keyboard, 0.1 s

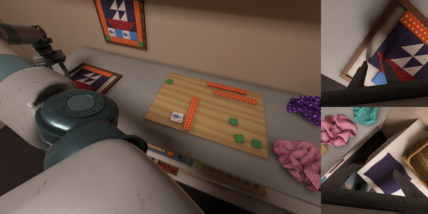R 541 307 -121, 0 100 0, 32 0 -95, 128. L -575 542 667, 0 100 0, 94 0 34, 47. Base. Head 52 50. Camera 582, 0 77 64, 100 0 0

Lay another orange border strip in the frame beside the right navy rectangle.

L> d21 r8 s1 q1
